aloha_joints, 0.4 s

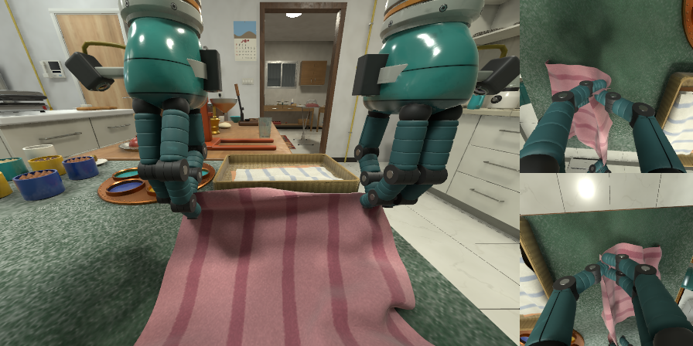R joints 107 67 -77 133 93 -84 -90, 364 -133 84, -1 0 -100, -100 0 1, 0, tips 0 -5 145, 12 2 146, -12 3 147. L joints 137 55 -108 127 -76 60 91, 365 77 88, -3 0 -100, 100 0 -3, 0, tips 0 -7 139, 12 -8 147, -12 -30 147. Torso joints 396. Base. Head 0 22. Camera 190 0 180, 93 0 -38, 0 -100 0
[2.397, 0.954, -1.890, 2.218, -1.321, 1.054, 1.597, 0.00, 0.000, -0.007, 0.139, 0.012, -0.008, 0.147, -0.012, -0.030, 0.147, 1.872, 1.162, -1.336, 2.325, 1.624, -1.457, -1.563, 0.00, 0.000, -0.005, 0.145, 0.012, 0.002, 0.146, -0.012, 0.003, 0.147, 0.396, 0.000, 0.000, 0.000, -0.002, 0.385]

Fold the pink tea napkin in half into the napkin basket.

[2.367, 0.918, -1.947, 2.219, -1.536, 1.004, 1.702, 0.00, 0.000, -0.026, 0.124, 0.012, 0.021, 0.131, -0.012, -0.030, 0.146, 1.832, 1.142, -1.379, 2.342, 1.409, -1.433, -1.512, 0.00, 0.000, 0.027, 0.122, 0.012, -0.023, 0.130, -0.012, -0.024, 0.130, 0.396, 0.000, 0.000, 0.000, 0.000, 0.383]
